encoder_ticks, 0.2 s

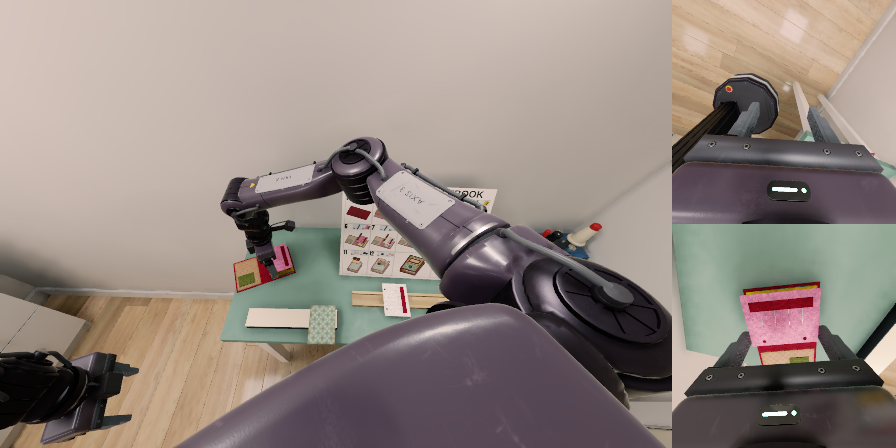R joints 83 4 -113 60 -67 5 66, 540 -22 842, 0 0 -100, -99 13 0, 97. L joints 108 82 -126 127 -73 -9 34, 330 331 919, 0 0 -100, 99 -15 0, 70. Torso joints 780. Base. Head -29 52. Camera 122 -33 1485, 54 -30 -79, -48 -88 0
2995,2092,767,2728,1291,2110,2795,97,3273,2979,611,3494,1216,1941,2437,70,780,0,0,2048,1723,2636

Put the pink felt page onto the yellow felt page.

2992,2093,765,2727,1295,2109,2793,91,3272,2979,611,3494,1216,1941,2438,70,780,0,0,2048,1725,2635
